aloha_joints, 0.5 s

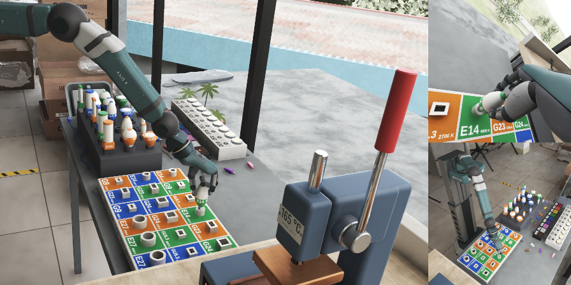R joints 31 78 62 2 2, 683 -358 115, 3 0 -100, 84 -54 2, 15, tips 9 25 125, 22 66 125, 6 45 69. Torso joints 937. Base. Camera 188 -1330 787, 42 80 -42, 90 -43 10
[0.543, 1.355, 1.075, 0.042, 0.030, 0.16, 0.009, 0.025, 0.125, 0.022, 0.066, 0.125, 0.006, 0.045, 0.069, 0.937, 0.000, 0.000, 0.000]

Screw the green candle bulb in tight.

[0.543, 1.355, 1.075, 0.043, 0.030, 0.23, 0.017, 0.020, 0.124, 0.014, 0.071, 0.125, 0.006, 0.045, 0.069, 0.937, 0.000, 0.000, 0.000]
